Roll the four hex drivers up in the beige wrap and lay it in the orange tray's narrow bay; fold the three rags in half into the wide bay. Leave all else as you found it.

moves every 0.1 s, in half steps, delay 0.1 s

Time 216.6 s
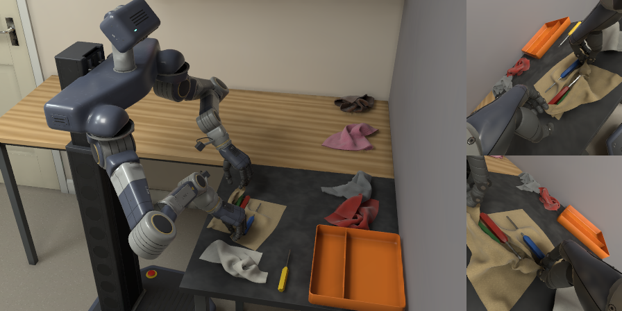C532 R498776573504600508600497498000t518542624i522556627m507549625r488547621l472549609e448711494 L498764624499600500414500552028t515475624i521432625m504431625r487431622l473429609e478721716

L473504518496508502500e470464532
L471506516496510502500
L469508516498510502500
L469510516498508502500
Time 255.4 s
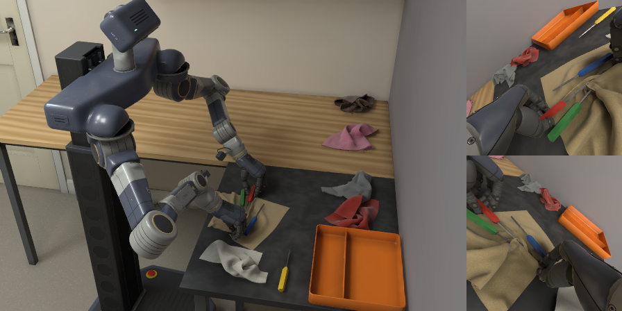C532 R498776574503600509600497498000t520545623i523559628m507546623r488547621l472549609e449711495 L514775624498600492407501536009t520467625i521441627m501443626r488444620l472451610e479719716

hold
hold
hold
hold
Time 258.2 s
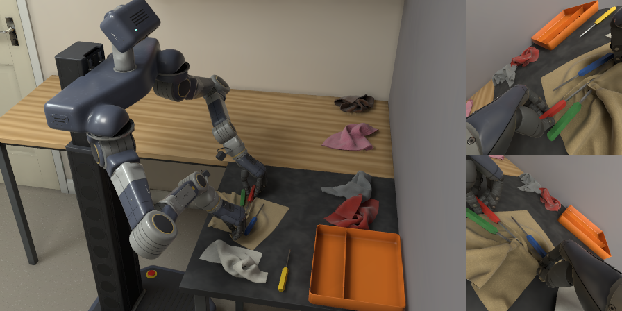C532 R498776574503600509600497498000t520545623i523559628m507545623r488547621l472549609e449711495 L514775624498600492407501536008t521466625i521442627m501444626r488444620l472451610e479719716

Lt502470482m502507497
Lt503472483i498526487
L498498500i498527487
Lt503472483i498526488m501501500l501496500
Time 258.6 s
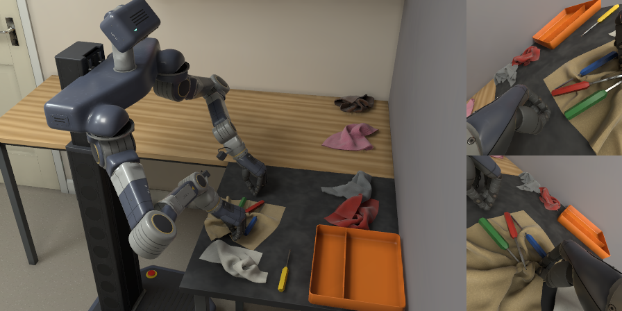C532 R498776573503600509600497498000t520545623i522559628m507545623r488547621l472549609e448710494 L515775625498600493406501535000t517452620i521446626m504458620r488447619l472451610e479719716

Lt503472483i497527487
hold
Lt502475485i498524489r500500501
L500498504t501483490i498519492m499499501r500499501
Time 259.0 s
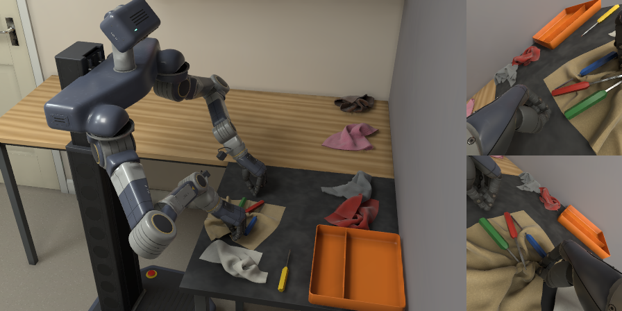C532 R498776573503600509600497498000t520545623i522559628m507545623r488547621l472549609e448710494 L515775625498600493406501535000t518451621i522445627m505457621r488447619l473447610e479719716

L502498506t499491494i499515494m499497502
Lt499499498i503510497m499495503r500498501
Lt498506501i504505499m499493504r500498501
R498500500500500500500 Lt498506501i500503499
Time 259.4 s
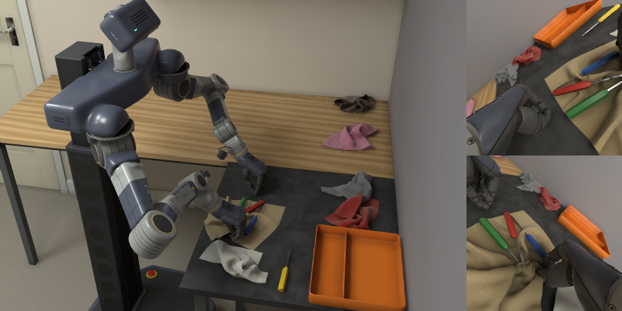C532 R498776573503600509600497498000t520545623i522559628m507545623r488547621l472549609e448710494 L515775626498600493406501535000t517455621i522447626m504455622r488445621l473447610e478718717

Lm500496502
hold
Lt499500500
Lt499499500i499501500
L498498500
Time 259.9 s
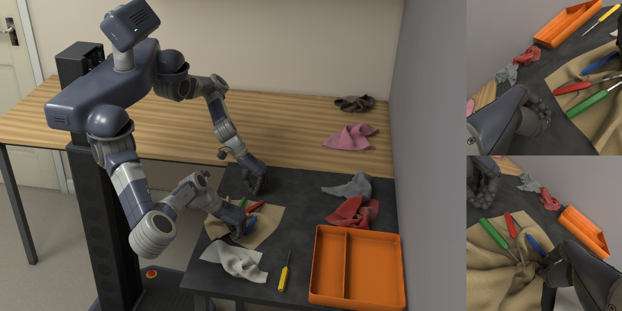C532 R498776573503600509600497498000t520545623i522559628m507545623r488547621l472549609e448710494 L515775626498600493406501535000t515460622i522448626m504450625r488444621l473447610e478718717

L494490496t500502500i500499500m500497500r499497500l499497500
L489478491t500509501i500488502m500489501r499492501l498490500
L485476485t500514502i500483502m500487500r500490500l500488500
L485480483t500513502i500486500m500486500r500490500l500490500
